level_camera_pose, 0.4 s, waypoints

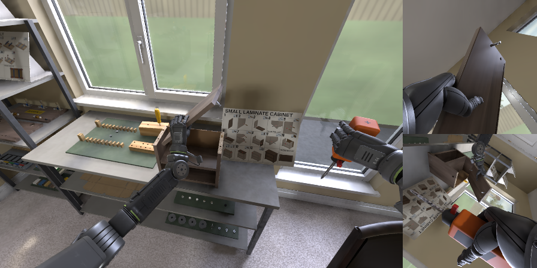R 363 274 329, 44 19 88, -90 4 44, 38, tips 5 2 106, 17 61 109, 3 45 101, -10 45 98, -27 63 93. L -58 377 570, 19 0 98, 14 99 -3, 1, tips 28 -33 102, 17 -51 107, 3 -41 102, -11 -52 103, -23 -53 92. Base. Head 12 38. Camera 1482, 0 62 79, 100 0 0
R591569332544519588410504544038t500500500i500500500m500500500r500500500l500500500 L486594393519500598514599497001t500500500i500500500m500500500r500500500l500500500 B500500500 E500500

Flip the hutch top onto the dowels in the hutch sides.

R591568332544519588410504544024t498519501i499481497m501489493r501491495l500499500 L486595392519500598517599497000t493459467i497536479m502508495
